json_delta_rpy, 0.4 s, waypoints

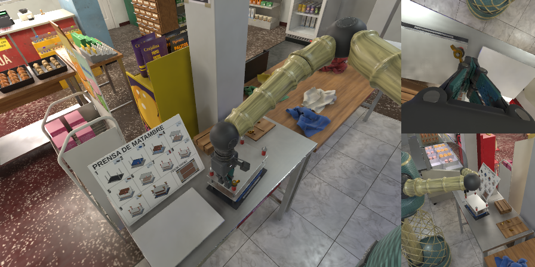R 600 -24 1039, -1 0 -100, -9 100 0, 0. Base. Camera 275 301 1722, 59 -43 -69, -65 -76 -8

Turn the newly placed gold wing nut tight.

{"arm": {"position": {"x": -5.1, "y": -56.6, "z": -0.3}, "rotation": {"roll": 0.0, "pitch": 0.3, "yaw": 0.1}, "grip": 0.01}, "base": {"forward": 0.3, "left": 0.0, "turn_left": 0.0}}
